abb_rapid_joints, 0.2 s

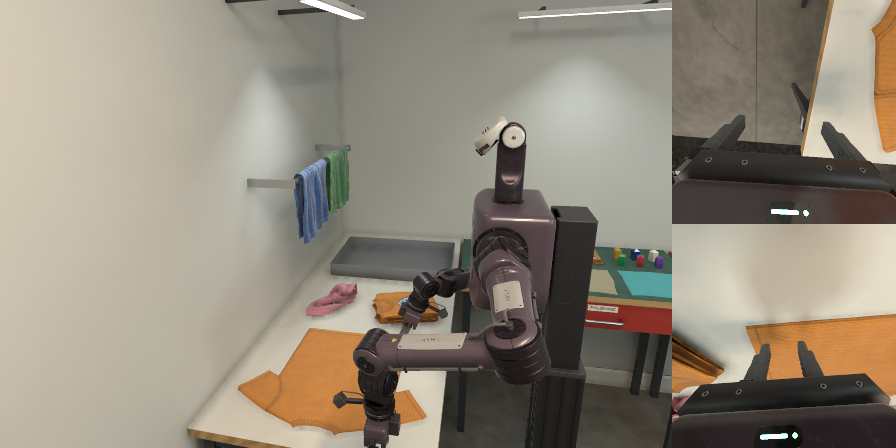R joints -18 32 -34 130 5 -81 40, 344 -127 849, 36 0 -93, 0 100 0, 39. L joints -50 82 30 113 -73 -12 106, 317 436 874, 0 0 -100, 0 -100 0, 110. Torso joints 774. Base. Camera 151 1306 1713, 26 -92 -31, -96 -26 -4
T_ROB_R: MoveAbsJ [-18.3,31.9,-33.6,130.4,4.6,-81.1,40.4], vmax, fine, tool0;
T_ROB_R: g_MoveTo 38.5;
T_ROB_L: MoveAbsJ [-50.1,82.0,30.5,113.1,-73.5,-12.4,106.0], vmax, fine, tool0;
T_ROB_L: g_MoveTo 110.0;
Set_torso [773.7];
Set_base [0.0,0.0,0.0];

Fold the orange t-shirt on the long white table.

T_ROB_R: MoveAbsJ [-23.5,36.7,-30.4,131.4,5.7,-74.0,40.7], vmax, fine, tool0;
T_ROB_R: g_MoveTo 35.9;
T_ROB_L: MoveAbsJ [-50.1,82.1,30.4,112.9,-73.3,-12.3,105.9], vmax, fine, tool0;
